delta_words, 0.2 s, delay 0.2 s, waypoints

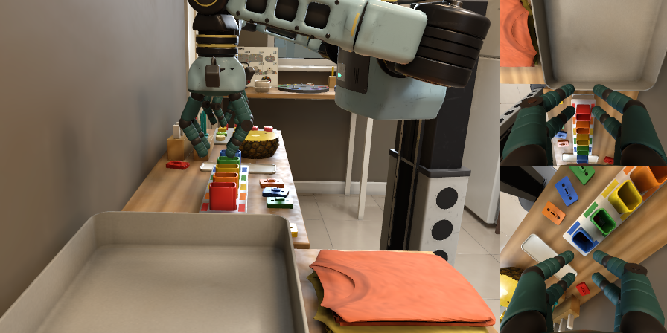R -57 199 1034, 0 100 -1, -71 -1 -70, 25, tips 19 -21 131, 19 21 131, -19 20 131, -19 -21 131. L -47 167 652, 0 100 0, -100 0 1, 25, tips 19 21 131, 19 -21 131, -19 -20 131, -19 21 131. Base. Camera 367, 0 29 96, 100 -1 0

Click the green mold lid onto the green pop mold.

R left 2 away 4 tipaway 0 close 1t500501500i500501500m500499500r500499500 L left 2 up 2 away 4 tipaway 0 open 1t500499500i500500500m500500500r500499499 B498513521
